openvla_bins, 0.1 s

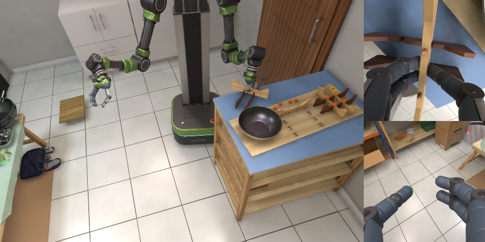R -445 -92 1360, -15 99 -6, -97 -13 22, 32, tips 0 -25 146, 12 24 147, -12 24 147. L 412 -195 1542, 15 55 82, -48 77 -43, 3, tips 0 10 145, 12 -10 146, -12 -10 146. Base. Camera 1206, -8 -64 -76

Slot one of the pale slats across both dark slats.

128 128 128 128 128 128 65 128 128 128 128 128 128 128 128 128 128 132 133 129 129 128 0 128 128 128 128 128 128 128 128 128 128 128 128
